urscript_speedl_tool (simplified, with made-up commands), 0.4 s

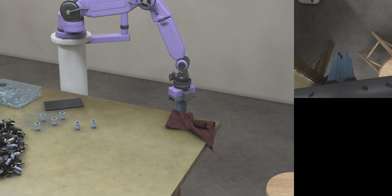R 140 841 1721, 0 100 0, 83 0 55, 2. Camera 1568, 0 41 91, 100 -1 0

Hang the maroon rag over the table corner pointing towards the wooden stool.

speedl(in_tool([0.000, 0.000, 0.000, 0.00, 0.00, 0.00]), a=5)
rq_move(194)
